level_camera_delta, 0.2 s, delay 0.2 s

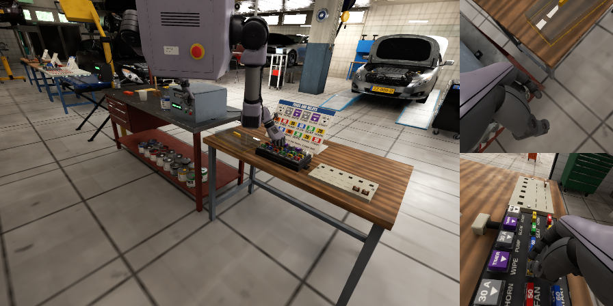R 332 550 1201, 28 93 23, 50 6 -86, 0, tips 16 39 123, 21 56 125, 5 43 74, -11 40 66, -27 38 59. L -302 414 1492, -41 82 -40, -72 -56 -40, 24, tips 15 -20 124, 23 -73 125, 5 -44 74, -11 -40 66, -27 -38 59. Base. Camera 631, 2 46 89, 100 -4 0

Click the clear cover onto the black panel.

R499507499500500500506t498490503i500504501m500500501r500500501l500500500 L499500500500500500552t500527500i502472500m500461548r499474546l498488537 B500500500
